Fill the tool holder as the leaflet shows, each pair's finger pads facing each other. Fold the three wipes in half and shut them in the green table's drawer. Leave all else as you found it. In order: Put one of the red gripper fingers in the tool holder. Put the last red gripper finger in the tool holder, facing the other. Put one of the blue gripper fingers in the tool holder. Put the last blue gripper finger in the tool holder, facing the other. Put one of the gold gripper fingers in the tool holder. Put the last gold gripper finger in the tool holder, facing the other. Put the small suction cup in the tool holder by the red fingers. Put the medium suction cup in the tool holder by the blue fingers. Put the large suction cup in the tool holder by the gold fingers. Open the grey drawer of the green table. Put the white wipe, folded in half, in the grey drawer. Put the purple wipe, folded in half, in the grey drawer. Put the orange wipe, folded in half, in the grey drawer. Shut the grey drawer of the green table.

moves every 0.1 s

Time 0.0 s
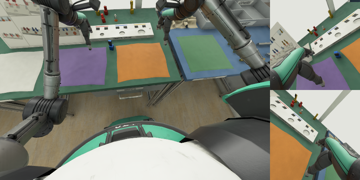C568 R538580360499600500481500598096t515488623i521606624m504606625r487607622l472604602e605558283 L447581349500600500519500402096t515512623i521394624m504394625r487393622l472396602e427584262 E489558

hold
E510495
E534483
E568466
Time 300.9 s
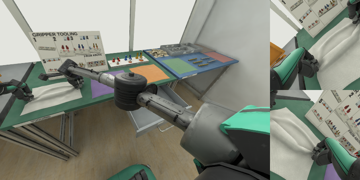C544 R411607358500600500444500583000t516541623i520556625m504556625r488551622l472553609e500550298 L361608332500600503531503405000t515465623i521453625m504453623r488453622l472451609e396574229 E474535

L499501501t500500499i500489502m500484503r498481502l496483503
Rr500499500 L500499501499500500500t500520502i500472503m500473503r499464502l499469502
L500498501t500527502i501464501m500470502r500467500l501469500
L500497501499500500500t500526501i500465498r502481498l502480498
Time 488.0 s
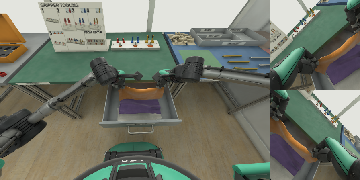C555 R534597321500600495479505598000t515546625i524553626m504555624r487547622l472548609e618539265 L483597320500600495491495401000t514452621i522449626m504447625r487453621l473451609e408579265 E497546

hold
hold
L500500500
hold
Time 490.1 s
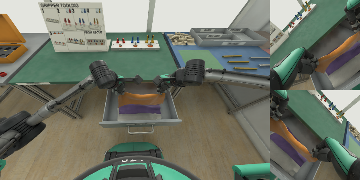C555 R534600313500599484479516596000t515546625i524553626m504555624r487547622l472549609e619539264 L483600311500599484491484402000t514452621i522449626m504447625r487453621l473451609e408580264 E497546

R500505491496500500500 L500505491496500499500
R500505491496500500500 L500505491496500499500
R500505490496500499500 L500505491496500500500
R500505491496500499500 L501505491496500500500
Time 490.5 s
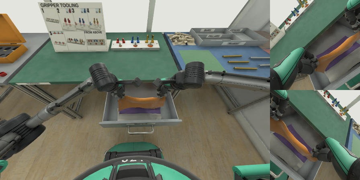C555 R534602308501598478479521595000t515546625i524553626m504555624r487547622l472548609e619540264 L483602307501598478491479403000t514452621i522449626m504447625r487453621l473451609e407581262 E497546

R500507493 L501507493
R500508496 L500508495499500500500
R500508497499500500500 L500508497
R500506498 L500506499
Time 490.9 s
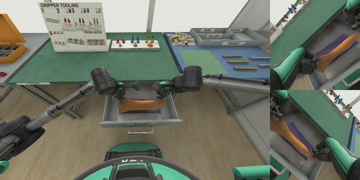C555 R534605306501597476479524595000t515546625i524553626m504555624r487547622l472549609e619541264 L484605304501597476491476403000t514452621i522449626m504447625r487453621l473451609e407582260 E497546

R500503499
hold
R500500500
hold
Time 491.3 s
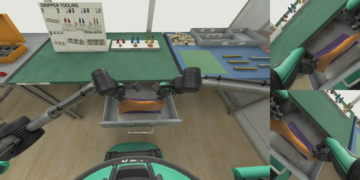C555 R534606306501597475479524595000t515546625i524553626m504555624r487547622l472549609e619541264 L484606304501597476491476403000t514452621i522449626m504447625r487453621l473451609e407582260 E497546

hold
R500502501501501500500 L500502500
R500504502 L500504501
R500507503501500500500 L500507503501500500500
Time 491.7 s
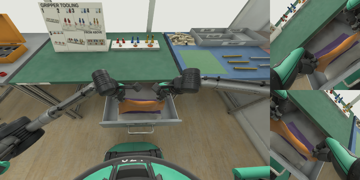C555 R534607306501597476480524595000t515546625i524553626m504555624r487547622l472549609e619542264 L484607305501597476491476403000t514452621i522449626m504447625r487453621l473451609e407583260 E497546

R500509503502499500500 L500509504502500500500
R500509505503500500500 L500509505503500500500
R500507507505500500500 L499508507505500500500
R500507507506500500500 L499507507506500500500
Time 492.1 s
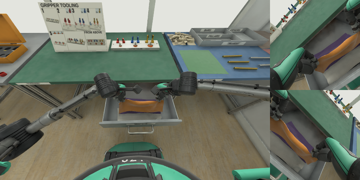C555 R534610308501598479479520596000t515546625i524553626m504555624r487547622l472549609e618543264 L484610307501598479491480403000t514452621i522449626m504447625r487453621l473451609e406583258 E497546

R500506507506500500500 L499506507506500500500
R500505508506500501500 L500505508506500500500
R499504509506500501500 L500504510507500500500
R500504509507500500500 L500504510507500500500
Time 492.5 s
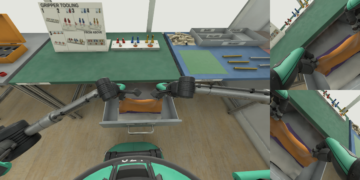C555 R534613313500599489479511597000t515546625i524553626m504555624r487547622l472548609e618545264 L483613311501599490491490401000t514452621i522449626m504447625r487453621l473451609e405583257 E497546

R500504509507500500500e499500502 L500504509506500500500
R500505509507500500500 L500505508506500500500
R500505509507500500500 L499506508507500500500
R499506508506500500500 L499506508507500501500
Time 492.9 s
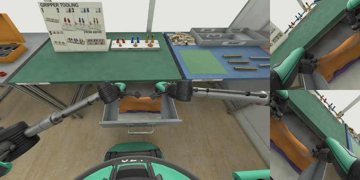C555 R534615317500600499479501598000t515546625i524553626m504555624r487547622l472548609e618545264 L483615316501600499491499400000t514452621i522449626m504447625r487453621l473451609e404583255 E497546

R499506508506500500500 L499506508507500501500
R500507508507501501500 L500506508507500500500
R500507507507500501500 L500507508506500500500
R500507507506500500500 L500507507506499500500
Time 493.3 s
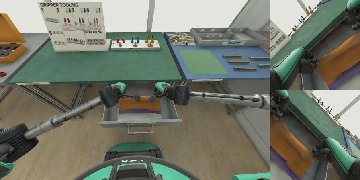C555 R534618321499600509479491597000t515546625i524552626m504555624r487547622l472548609e617548264 L483618320500600509491509401000t514452621i522449626m504447625r487453621l473451609e404584254 E497546

R500507507506500500500 L500507507506499500500
R500508507506500500500 L500508507506500500500
R500509506506500500500 L500509506506500500500
R500509505505500500500 L499509505506500500500
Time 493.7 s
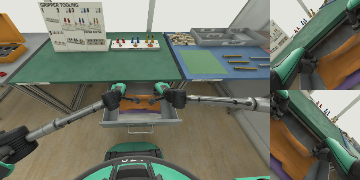C555 R534622325500598517479483596000t515546625i524552626m504555624r487547622l472548609e616551265 L483622323500598517492517402000t514452621i522449626m504447625r487453621l473451609e404585252 E497546

R499509505505500501500 L499509505505500500500e498499498
R500509505506500501500 L500509506505500500500
R500509505506500500500 L500509506505500500500
R500510504505500500500 L500510504505500500500
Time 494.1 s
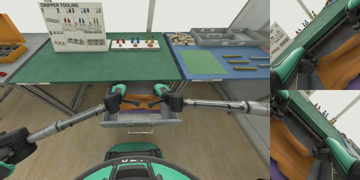C555 R534626327499597525479475595000t514546625i524552626m504555624r487547622l472548609e615554265 L483626326499597525492525403000t514452621i522449626m504447625r487453621l473451609e404586251 E497546

R499510504504500500500 L500510503505500500500
R500510503504500500500 L500510502504500500500
R500511502503500500500 L500511502503501500500
R500511501503500500500 L500511502503500500500
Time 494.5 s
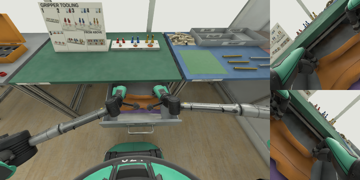C555 R534630329499595530479470593000t514546625i524552626m504555624r487547622l472548609e613557265 L483630327499595530491530405000t514452621i522449626m504447625r487453621l473451609e404587249 E497546

R500510501503500501500 L500510502503500500500
R500508501 L500508501503500500500
R500506501502500500500 L499506501
L499504501501500500500
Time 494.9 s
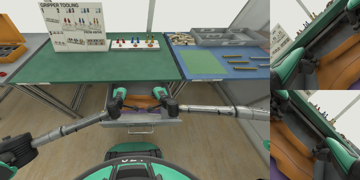C555 R533634330498594534479467592000t514546625i524552626m504555624r487547622l472548609e612559265 L483634328499594534491534406000t514452621i522449626m504447625r487453621l473451609e405588248 E497546

R500501500 L500501500
hold
hold
R500498499499500500500 L500497499499500500500
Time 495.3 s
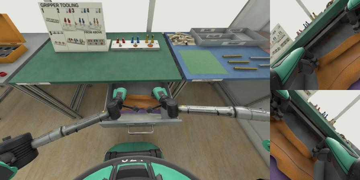C555 R533634330499594534479466592000t514546625i524552626m504555624r487547622l472548609e612559265 L483635328499594534491534406000t514452621i522449626m504447625r487453621l473451609e405588248 E497546

R500495498498500500500 L500494498497500500500
R500491497496501500500e502491503 L500491497496500500500
R500490495495501500500 L500490495495500500500
R500489494495500500500 L500488495495500500500
